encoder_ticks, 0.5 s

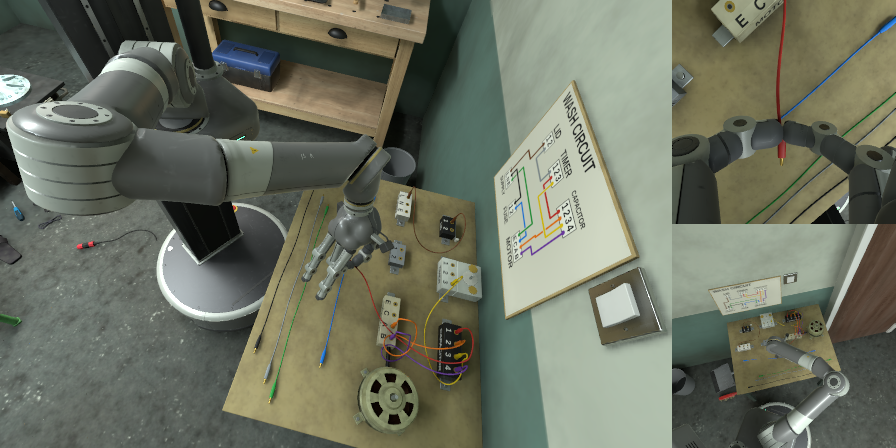R joints 39 68 77 120 112 -89 29, 567 101 91, 26 -16 -95, -22 -97 10, 0, tips 0 -13 157, 30 109 169, 0 7 160, -30 110 168. Torso joints 771. Base. Camera 706 -200 760, -31 45 -84, 71 70 11
2497,2827,2921,3409,3322,1040,2375,0,0,-13,157,30,109,169,0,7,160,-30,110,168,771,0,0,2048

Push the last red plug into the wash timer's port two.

2338,2784,2877,3359,3160,998,2541,0,0,-11,156,30,112,167,0,3,158,-30,112,167,771,0,0,2048
